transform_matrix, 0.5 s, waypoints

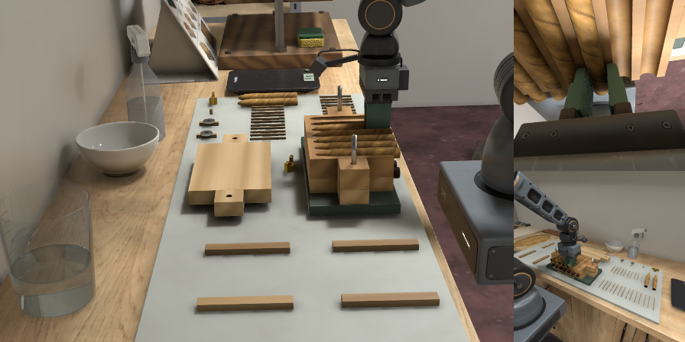R 303 -38 106, 0 0 -100, 0 -100 0, 21. Base. Camera 480 1206 557, 2 -92 -40, -100 -1 -3
matrix: 1.000 -0.003 0.003 0.303 -0.003 -1.000 -0.001 -0.038 0.003 0.001 -1.000 0.106; gripper: 0.021
base: 0.000 0.000 0.000

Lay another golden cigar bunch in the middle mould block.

matrix: 1.000 -0.008 -0.003 0.308 -0.008 -1.000 -0.004 -0.053 -0.002 0.004 -1.000 0.136
